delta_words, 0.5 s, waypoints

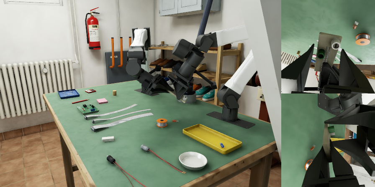R 128 248 910, 79 54 -29, 46 -84 -30, 8. L 172 266 895, -47 83 31, -40 11 -91, 60. Camera 372, -1 27 96, 100 3 0

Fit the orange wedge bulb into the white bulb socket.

R left 3 up 5 away 6 tipnear 1 cw 1 close 8 L right 31 up 34 near 50 tipnear 4 ccw 3 tipright 9 close 1
